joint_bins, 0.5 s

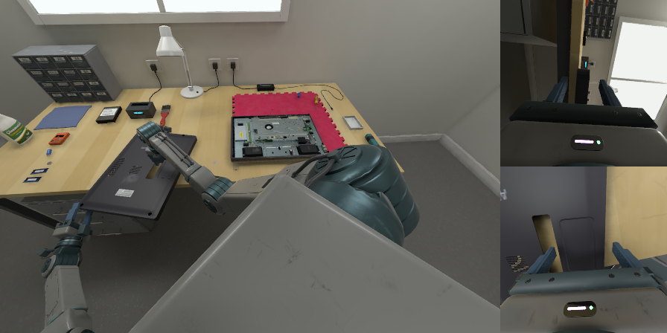R joints 41 -5 64 -6 -100 58, 729 -200 802, 9 -4 -100, -83 -55 -5, 110. L joints 35 3 35 116 -43 -30, 824 161 764, 81 -59 0, 0 0 100, 61. Torso joints 734. Camera 106 -56 1438, 41 -47 -78, -76 -66 0

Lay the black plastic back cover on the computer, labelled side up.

109 167 169 162 99 145 255 83 123 198 94 125 166 140 128
